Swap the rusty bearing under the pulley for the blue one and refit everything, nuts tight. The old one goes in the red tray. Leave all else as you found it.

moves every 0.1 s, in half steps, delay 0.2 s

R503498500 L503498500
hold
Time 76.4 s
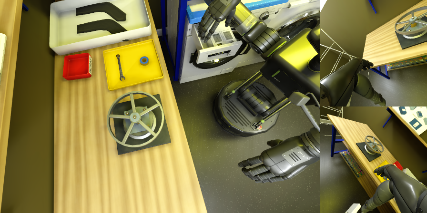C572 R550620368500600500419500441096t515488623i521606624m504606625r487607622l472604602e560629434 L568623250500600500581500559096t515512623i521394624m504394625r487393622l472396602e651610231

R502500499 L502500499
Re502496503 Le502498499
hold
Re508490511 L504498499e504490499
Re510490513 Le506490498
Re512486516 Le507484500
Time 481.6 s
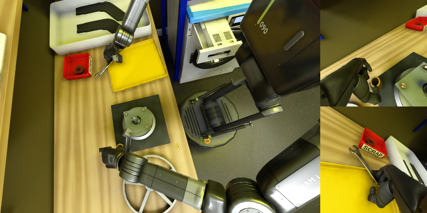C572 R426678377500600500402500521006t517532606i518562608m506544574r490540566l479539560e499583414 L446662257496595530600503506030t516484607i516421608m506457574r490460566l479461559e547602222

Ri500495500m500500501
Rt500503500i500495500m500501501
Rt500503500i500495500
Ri501495500
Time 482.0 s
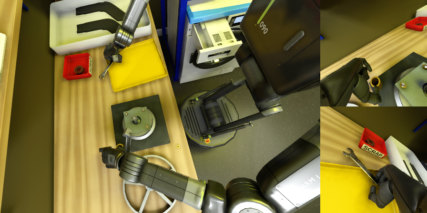C572 R426678377499600500402499521000t517535606i518557608m506543574r490540566l479539560e499583414 L446662257496595530600503506030t516484607i516421608m506457574r490460566l479461559e547602222

Rt500503500
Rt500503500
Rt500504500
Rt500502499
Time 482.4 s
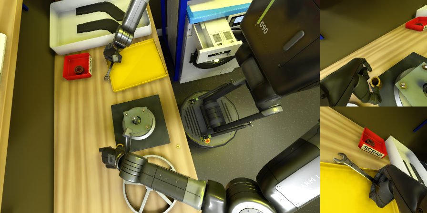C572 R426678377499600500402499521000t517538607i519553608m506543574r490540566l479539560e499583414 L446662257496595530600503506030t516484607i516421608m506457574r490460566l479461559e547602222

Ri500497498m500500499r500500499l500500499
Rt501503497i501495497m500500497r500500497l501500497
R504500499m500500497
Rm500500497r500500497l501500497
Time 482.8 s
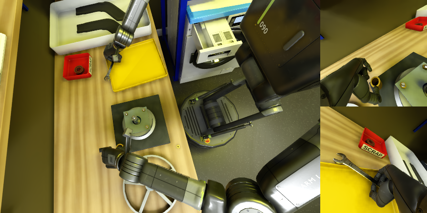C572 R426678377499600500402499521000t517540607i519552608m506544573r490540566l479539559e499583414 L446662257496595530600503506030t516484607i516421608m506457574r490460566l479461559e547602222

R504496499m500500497r500500497
R503486500m500500497r500500497l500500498
R503476500m500500497r500500497l500501498
R503472500500498500500m500500497l500501498
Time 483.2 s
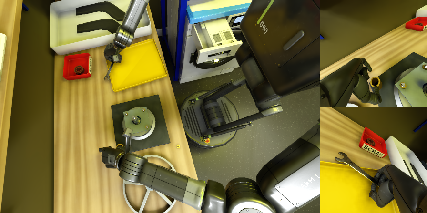C572 R427678377500600500402500521000t518540606i520551607m506544569r490540562l479539555e499583414 L446662257496595530600503506030t516484607i516421608m506457574r490460566l479461559e547602222

R506480501500494500500m500500497r500501498
R507488502500490500500m500501498l500501499
R508494501500488500500r500501499l500501499
R510496503500486500500r500501499
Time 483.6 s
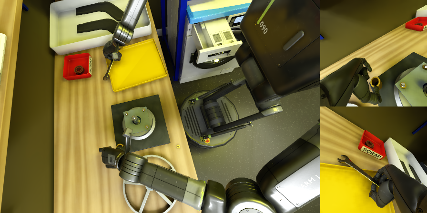C572 R427675377500600500402500520000t518540606i520551607m506544566r490540559l479540553e499580416 L446662257496595530600503506030t516484607i516421608m506457574r490460566l479461559e547602222

R510496503498486501500r500501499
R510496503498488501500
R508496501500488500500
R508498504500488500500
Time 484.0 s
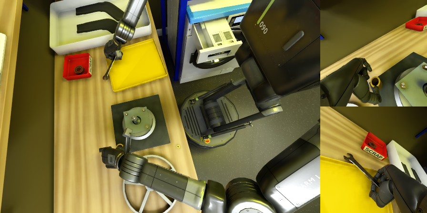C572 R429674377500600500400500509000t518540606i520551607m506545564r490542558l478541552e500580419 L446662257496595530600503506030t516484607i516421608m506457574r490460566l479461559e547602222

R510498503500486500500
R510496503500486500500
R508496501500486500500
R510496503500488500500
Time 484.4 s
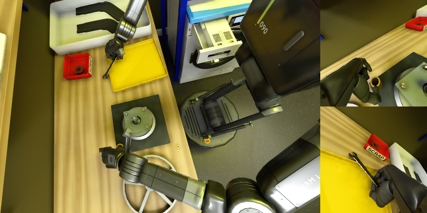C572 R430674378500600500400500500000t518540606i520551607m506545565r490542558l478541552e501579421 L446662257496595530600503506030t516484607i516421608m506457574r490460566l479461559e547602222

R510498503500488500500
R510498503500488500500
R510498503500486500500
R510496503500486500500e501490504
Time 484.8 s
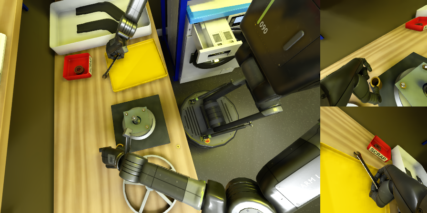C572 R431674378500600500400500493000t518540606i520551607m506545565r490542558l478541552e502578423 L446662257496595530600503506030t516484607i516421608m506457574r490460566l479461559e547602222

R510496503500486500500e501488504
R510496503500488500500e501490504
R510498503500488500500
R508502501500488500500
